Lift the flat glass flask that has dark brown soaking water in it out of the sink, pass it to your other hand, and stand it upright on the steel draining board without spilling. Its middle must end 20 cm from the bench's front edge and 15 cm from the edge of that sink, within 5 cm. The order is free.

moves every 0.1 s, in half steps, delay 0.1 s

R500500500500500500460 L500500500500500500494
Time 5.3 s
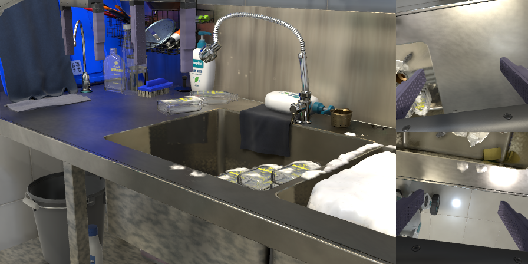C516 R479547523500600500570500429128e454494454 L422554614500600500429500571128e353505636

R504500501501502498460 L501498498497498500500
R513502503503506497460 L504496495496494499500
R529506506502510494500 L511494491491488498500
R546510510503516490460 L519490484486484498500
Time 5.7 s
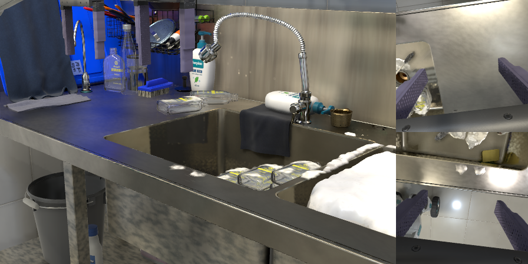C516 R481547524501600501568500427105e454494454 L423553613501600498427502569122e353505636

R561512515506522484460 L524488481481478497500
R571512518507526482460 L528484476479472498500
R577510518510528482475 L530482473477470496500
R578512516508528481500 L532482475475470495500
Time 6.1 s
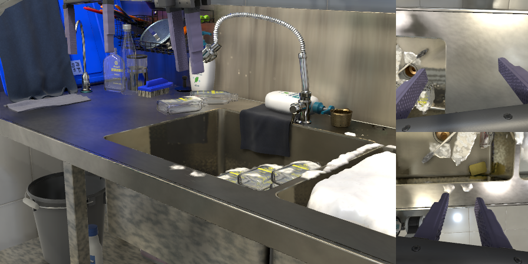C516 R495549527513599504554496416038e455493456 L428550609504599483416512553122e355506635

R576514515508528481500 L531482476474470497500
R577512518510528479500e509502518 L532482475476470498500
R577512518510528479500e510502522 L532482475477472496500
R578512516508528481500e511498525 L533480476475472495500
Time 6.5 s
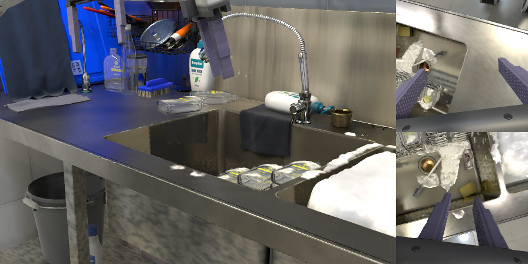C516 R512552530527596505535495406038e457493460 L435546603512594467407522530122e357508633

R578516516508528481500 L532480477475470495500
R578522516508526481500 L532480477477470496500
R575530513509522484500 L531482479477472496500
R568532510506518487500 L528482482479476498500
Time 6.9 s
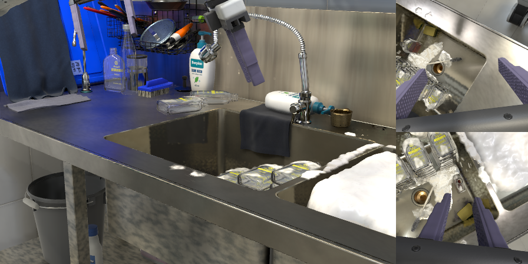C516 R529557533541591504514498401038e460492467 L442542598523586455404528504122e357510634

R553528508503514490500 L522488487484482497500
R535520506504508493500 L513490490490488497500
R519512503 L507496495496494499500
R507504501501502498500 L503498497
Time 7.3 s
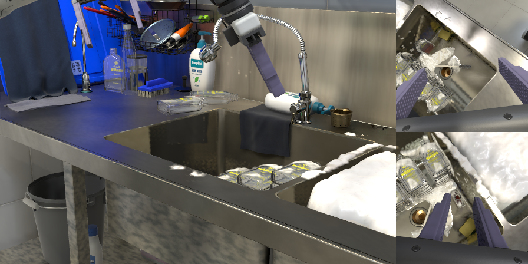C516 R539562535546589502505500400038e462493474 L446539595530581449405529489122e356512635

L500500500500500500500
hold
hold
R500504500 L500504500
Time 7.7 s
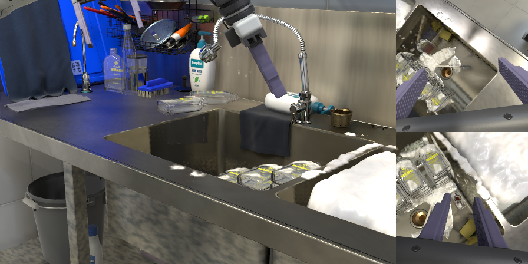C516 R539562535547588502505500400038e462493474 L446539595530581449405529489122e356512635

R500512500e498510499 L500512500e499506502
R500524500e498522499 L500524500e499520502
R500534500e500532500 L500534500e499532502
R500544500e500536500 L500544500e497540503
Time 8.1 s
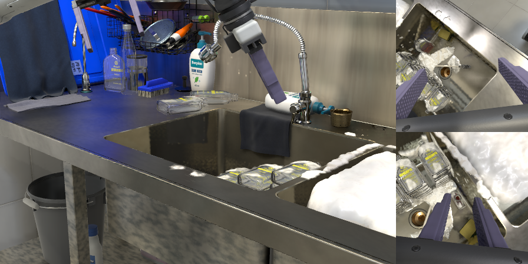C516 R539566535547588502505500400038e462495474 L446543595530581450405529489122e356514635

R500546500e500538500 L500546500e499542502
R499540502e500538500 L500540500e500540500
R500534500e500536500 L500534500e500536500
R500532500e498534499 L500532500e500534500
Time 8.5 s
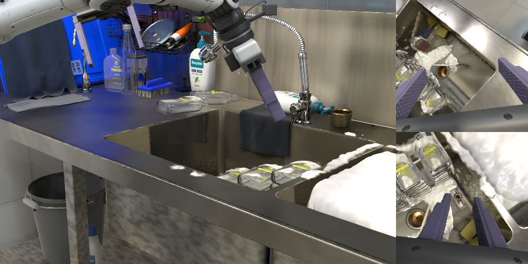C516 R539575535547588502505500400038e462504474 L446553595530581449405529489122e355523635

R500536500e500536500 L500536500e500534500
R500538500e500538500 L500538500e500536500
R500538500e500538500 L500536500e500536500
R500536500e498536499 L500534500e500536500
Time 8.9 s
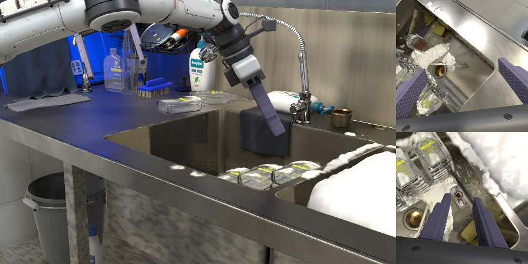C516 R539583535547588502505500400038e462512474 L446561595530581449405529489122e355531635

R500538500e500538500 L500538500e500538500
R500536500e500538500 L500538500e500538500
R500538500e500538500 L500538500e500538500
R500538500e498538499 L500538500e500538500
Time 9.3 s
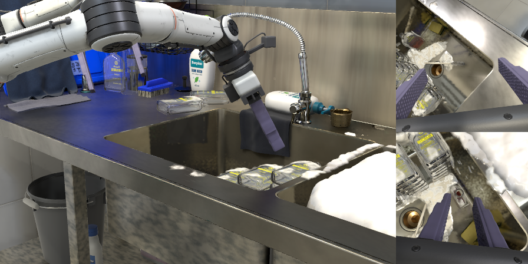C516 R539591535547588502505500400038e462520474 L446569595530581449405529489122e355539635

R500542500e500540500 L500540500e500542500
R500538500e500538500 L500538500e500540500
R500536500e498536499 L500536500e500536500
R500536500e498538499 L500536500e500536500
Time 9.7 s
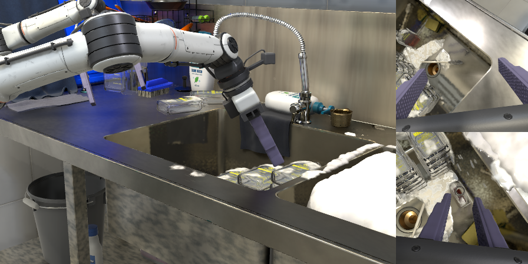C516 R539600535547588502505500400038e462528474 L446577595530581449405529489122e355548635

R500536500e498540499 L500536500e500538500
R500528500e498538499 L500530500e501534498
R500516500e498526499 L500518500e501522498
R500506500
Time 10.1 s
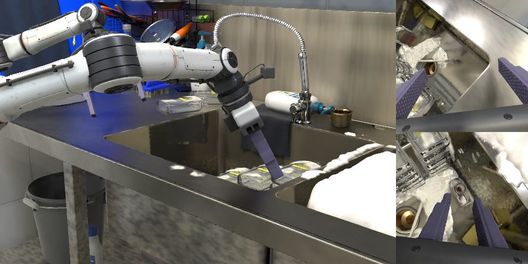C516 R539607535547588502505500400038e462537474 L446584595530581449405529489122e356556635

hold
hold
hold
hold
R504510501 L500500500
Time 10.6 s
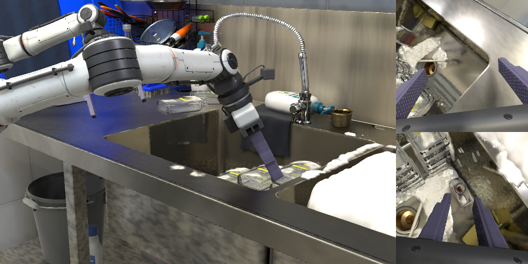C516 R539607535547588502505500400038e462538474 L446584595530581449405529489122e356557635

R510522501e501498511
R520538501e503498521
R526548503e507504529
R531558503500498500500e509510533
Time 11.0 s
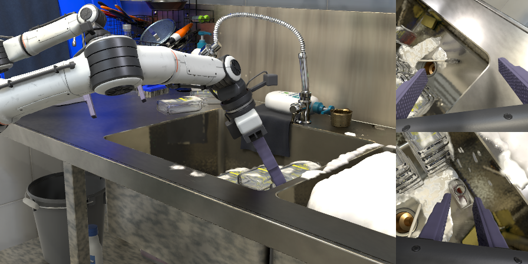C516 R541612535547588502505500400038e462538477 L446584595530581449405529489122e356557635

R531560503
R527552502
R521542502
R517530501e503510521
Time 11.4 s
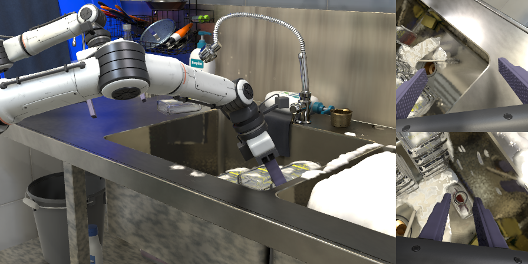C516 R548624535546589502505500400038e465542484 L446584595530581449405529489122e356557635

R513522500e502504520
R507514501
R504508501
hold
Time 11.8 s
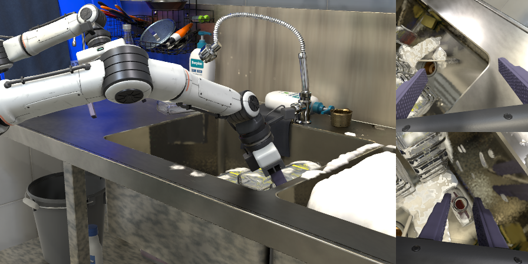C516 R551629536547588503506500400038e465544488 L446584595530581449405529489122e356557635

hold
R500500500500500500462
hold
hold
hold
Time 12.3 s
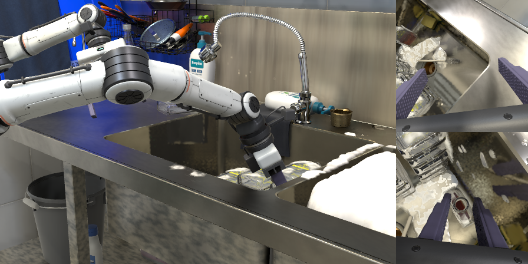C516 R551629536547588503506500400032e466544488 L446584595530581449405529489122e356557635

hold
hold
hold
hold
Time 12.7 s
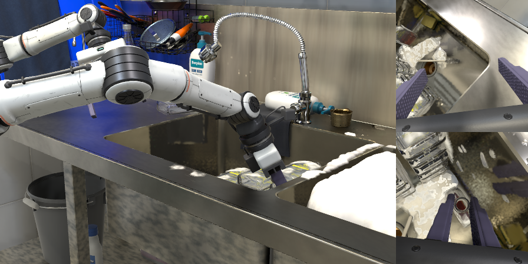C516 R551629536547588503506500400025e466544488 L446584595530581449405529489122e356557635

R500498497 L500498500
R500488497e500486500 L500488500e500488500
R500472500e500470500 L500472500e500472500
R502454504e500456503 L500458500e500458500
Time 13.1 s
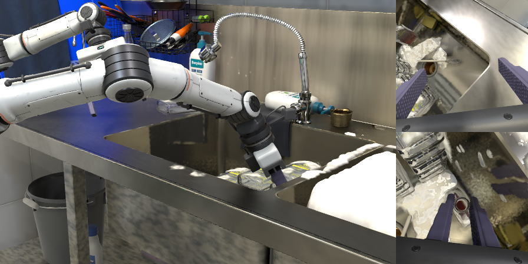C516 R551628535546589502506500400025e465543488 L446582595530581449405529489122e356556635

R499444502e498450499 L498450499e500452500
R500442500e498450496 L500446500e501450498
R500444500e498452496 L500448500e501452498
R500450500e498452499 L500452500e500454500
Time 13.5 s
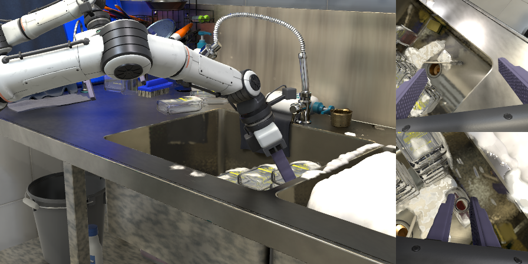C516 R551616535547588503506500400025e465533488 L446571595530581449405529489122e356546635

R499456502e500454500 L500458500e499458502
R499456502e500456500 L500458500e499458502
R500454500e500454500 L500456500e499456502
R500452500e500454500 L500456500e499456502
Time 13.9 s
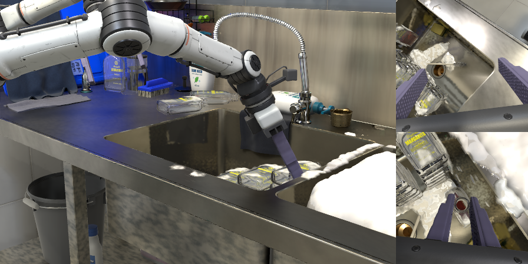C516 R551607536547588503506500400025e465523488 L446561595530581449405529489122e356536634

R500452500e500454500 L497456500e499456502
R500460500e500458500 L497462500e499460502
R500472500e502466501 L500474500e497470503
L500490500
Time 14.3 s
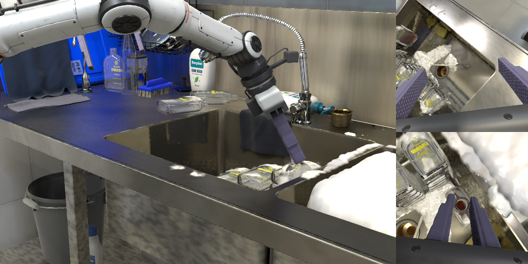C516 R551598536547588503506500400025e465513488 L446553595530581449405529489122e356526635

L500498500
hold
hold
hold
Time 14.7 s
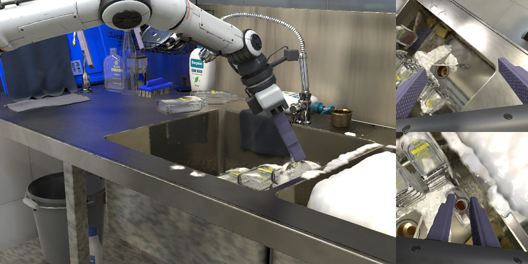C516 R551597536547588503506500400025e466512488 L446552595530581449405529489122e356524635

R490490505 L503500497497496500500
R480484512501498498500 L507504495493492499500
R464474522501494498500 L512510492488488498500
R449468530500492500500 L519516490486484498500
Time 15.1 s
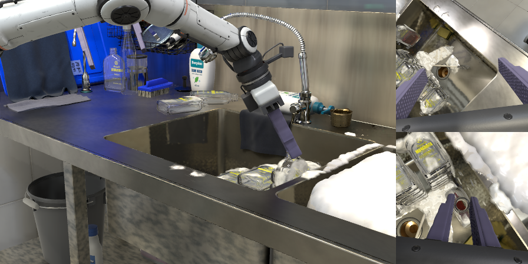C516 R548595537547588504507500400025e465510487 L447553594533579448405528484122e355525635

R435458540499492502500 L526520485483478499500
R427454543499492502500 L528522482480474496500
R424450546500490500500 L528522482478474495500
R423452545500490500500 L528522482477472496500
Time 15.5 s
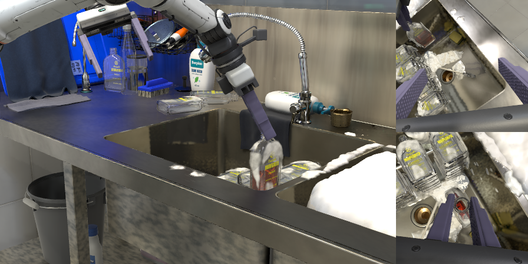C516 R534587546547588506513500401025e462501485 L453557591543571444410527465122e354532637

R423452545500490500500e484468494 L531522482479472498500
R422452546500490500500 L530522483480474496500
R424452546500490500500 L530522483480474496500e486532504
R423450548502488501500 L529524485479474498500e483530504
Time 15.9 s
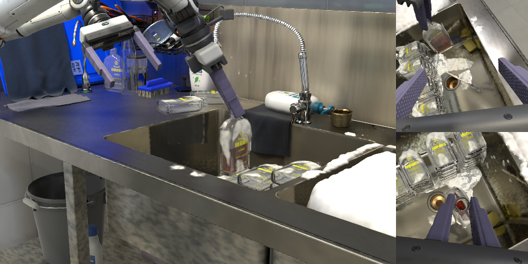C516 R517577556546588509520500402025e458493484 L460562587556561444420521443122e351541638

R423452545502488501500e490486502 L529524485477474496500
R423452545500490500500e495490506 L529524485478474495500
R424452546500490500500e498494512 L530522486480472496500
R424452546500490500500e494488516 L529522488479474498500
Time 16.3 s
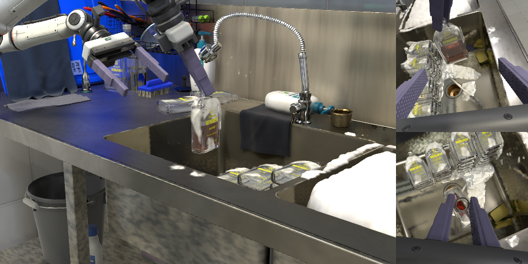C516 R501566566545588513528499404025e456489485 L466568584568550447434512426122e349548638

R432460540500492500500e493488518 L526520488480476496500
R442464535503492500500e496496515 L520518488484480497500
R458474525e499500510 L515510492488486498500
R474482515500496500500 L509506492493492499500
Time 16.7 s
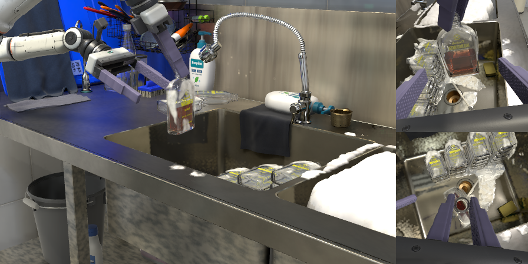C516 R487558574544588516534500406025e455487489 L471572581578542453447502415122e348553637

L504502498496496499500
R496496502 L500502500
R500498500
hold
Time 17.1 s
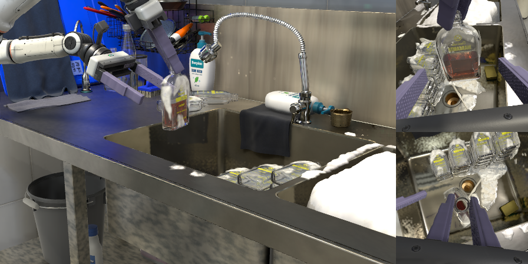C516 R484557575544588516535500406025e454486490 L472572581579540454450499414122e348554636

L501500498
L508504496
L515508492
L530516483
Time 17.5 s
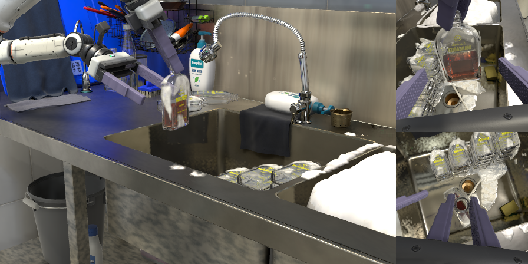C516 R485557575544588516535500406025e454486490 L474573580579540454450500414122e349554636

L543522476
L550526472503498500500
L550526472
L545522475
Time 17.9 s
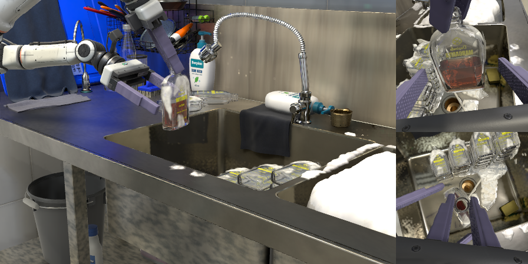C516 R485557575544588516535500406025e454486490 L483578575579541454450500413122e356556629

L534518481
L522510490
L512504495500500500500
L505502497
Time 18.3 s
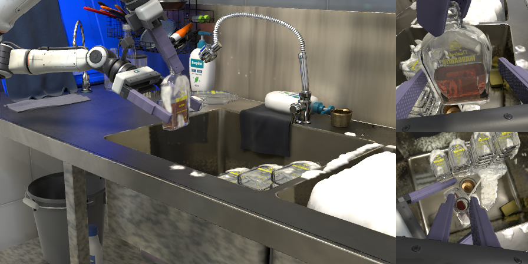C516 R485557575544588516535500406025e454486490 L489581571579541455450500413122e363557621

hold
hold
L499500502500500500460
L499500502500500500460
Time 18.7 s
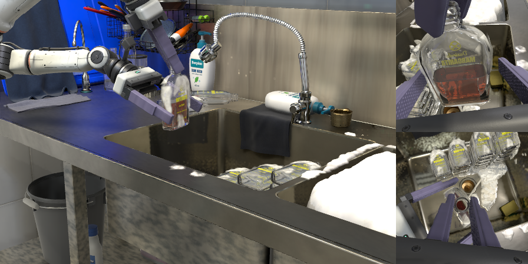C516 R485557575544588516535500406025e454486490 L490582571579541454450500413122e364557620

L500498500500500500460
L500498500
hold
L500500500500500500460
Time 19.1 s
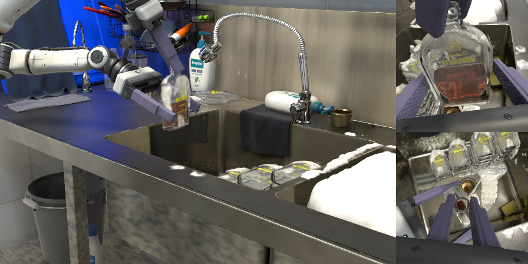C516 R485557575544588516535500406025e454486490 L490582571579541454450500413092e364557620

L500500500500500500460
L500500500500500500460
L500500500500500500460
L498500499500500500490
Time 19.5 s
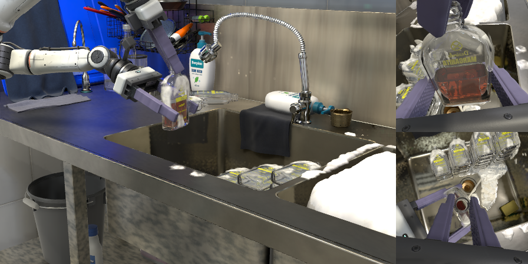C516 R484557575544588516535500406025e454486490 L490582571579541454450500413080e364557620

L498500499500500500490
L498500499500500500490
hold
hold
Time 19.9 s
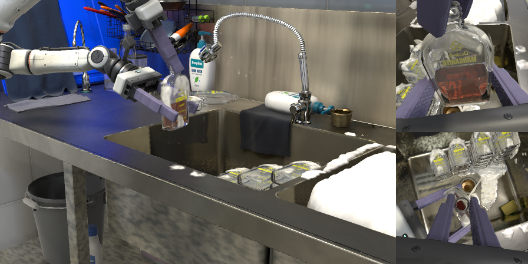C516 R484557575544588516535499406025e454486490 L490582571579541454450500414080e364557620

hold
hold
hold
hold
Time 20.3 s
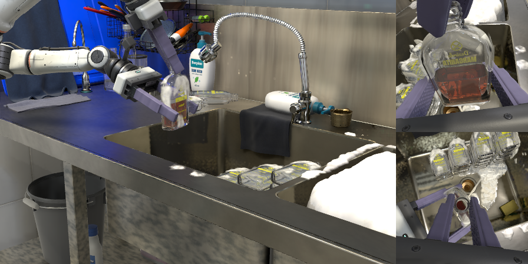C516 R484557575544588516535499406025e454486490 L490582571579541454450500414080e364557620

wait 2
R500500500501500498540
R500500500501500498540
R500498500501500498540
R502498501501500498540 L500498500
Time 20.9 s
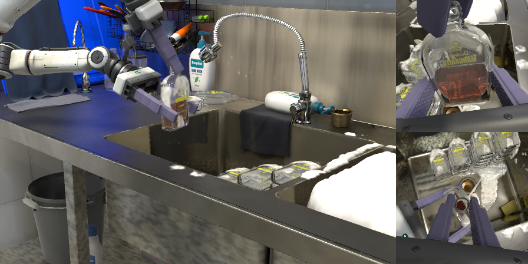C516 R484557575544588516535500406033e454486490 L490582571579541454450500414080e364557620

R500502500500500500526
hold
hold
R498500499
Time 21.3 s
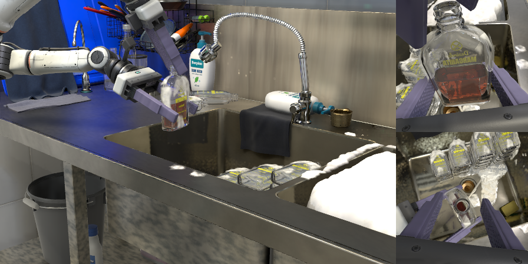C516 R485557575544588517535500406065e454486490 L490582571579541454450500414080e364557620

hold
hold
R497496500
R494488498
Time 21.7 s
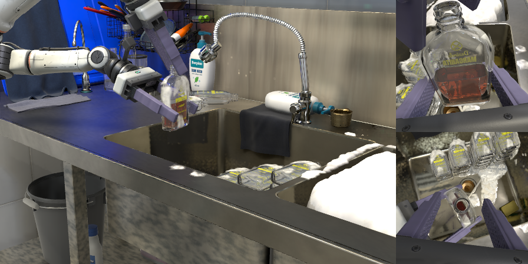C516 R485557575544588517535500406070e454486490 L490582571579541454450500413080e364557620

R492478494 L495498506501498498500
R490468487 L488498514501496498500e488494521
R495460478 L474498531500494500500e472494536
R506460468 L456500549499490502500e453498552
